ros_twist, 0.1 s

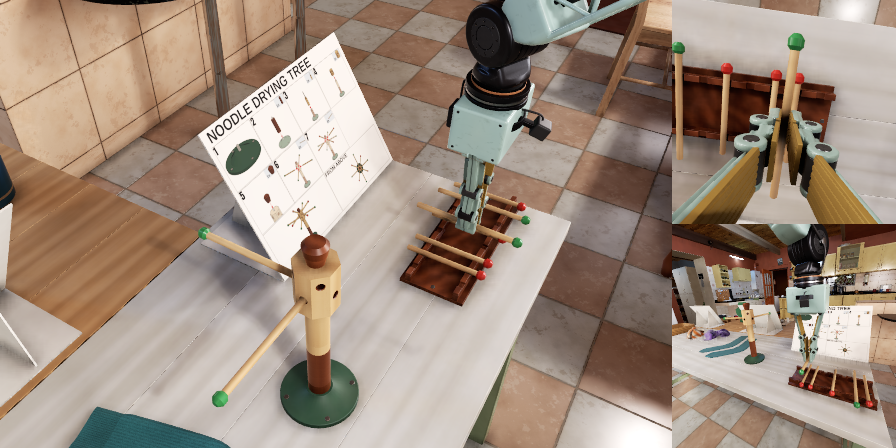R 877 -411 133, 2 -1 -100, 0 100 -1, 8. Camera 653 400 856, 38 -63 -67, -86 -51 0

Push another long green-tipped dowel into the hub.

twist: {linear: {x: -0.039, y: 0.229, z: 0.124}, angular: {x: 0.00, y: 0.00, z: 0.00}}
gripper: {position: 0.000}
